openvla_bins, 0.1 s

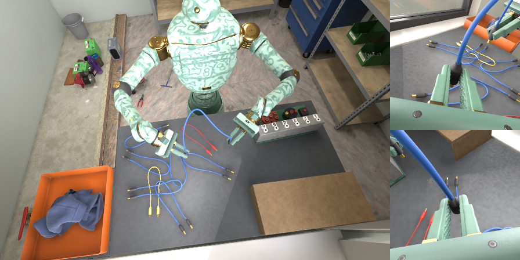R -43 103 856, 81 48 35, -33 85 -40, 14. L 162 48 868, -68 73 1, -67 -64 38, 14. Base. Camera 1028, -7 -45 -89

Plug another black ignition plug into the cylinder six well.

128 128 128 128 128 128 0 128 128 128 128 128 128 0 125 128 132
